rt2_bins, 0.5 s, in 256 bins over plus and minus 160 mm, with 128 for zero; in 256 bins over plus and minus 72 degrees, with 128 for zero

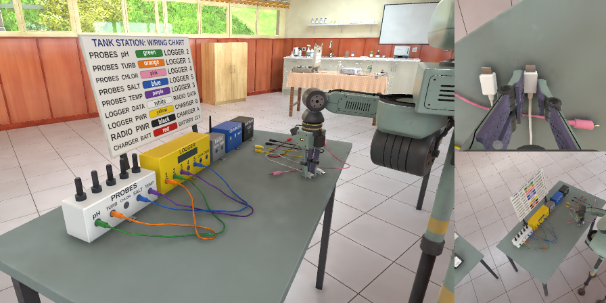R 480 -229 18, 0 1 -100, 48 88 1, 16. Base. Camera 275 750 436, 44 -83 -34, -89 -47 0

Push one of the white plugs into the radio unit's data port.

0 129 129 170 128 129 127 255 128 128 128
